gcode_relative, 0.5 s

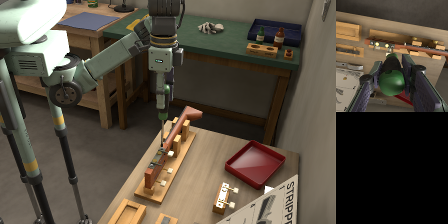R 586 -230 279, 1 -4 -100, 16 99 -4, 33. Base. Camera 626 -892 689, -3 82 -57, 100 5 3

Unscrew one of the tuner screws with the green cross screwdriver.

G91 G1 X0.2 Y0.1 Z-6.2 A0.3 B1.6 C41.1 S23.4
